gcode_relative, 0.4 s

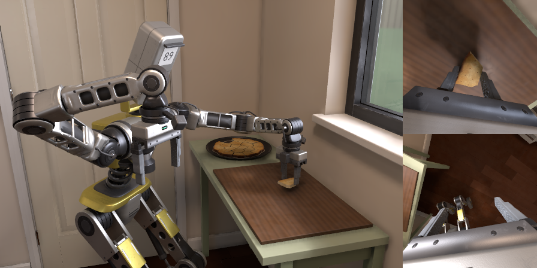R 358 -345 317, 0 0 -100, -13 -99 0, 110. L 509 285 63, 2 0 -100, 89 -45 2, 50. Base. Camera 815 -973 650, -46 84 -31, 88 47 -2

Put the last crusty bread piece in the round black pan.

T2 G91 G1 X-87.1 Y82.1 Z-0.7 A-0.4 B-0.6 C2.5 S48.5
